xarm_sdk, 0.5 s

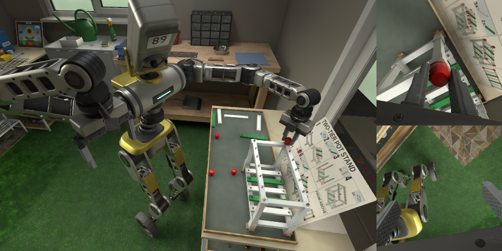R 247 -319 474, 0 0 -100, 0 -100 0, 110. L 574 257 251, 0 0 -100, 97 -23 0, 26. Base. Camera 612 -463 844, -48 59 -66, 78 62 -1
right.set_servo_cartesian([246.9, -318.6, 474.1, -180.0, 0.0, 0.0])
right.set_gripper_position(850)
left.set_servo_cartesian([573.8, 257.0, 250.6, 180.0, 0.0, 76.4])
left.set_gripper_position(201)
base.move(0.0, 0.0, 0.0)

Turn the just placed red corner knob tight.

right.set_servo_cartesian([246.9, -318.7, 473.8, -180.0, 0.0, 0.0])
left.set_servo_cartesian([573.7, 257.1, 250.6, 180.0, 0.1, 8.7])
left.set_gripper_position(0)
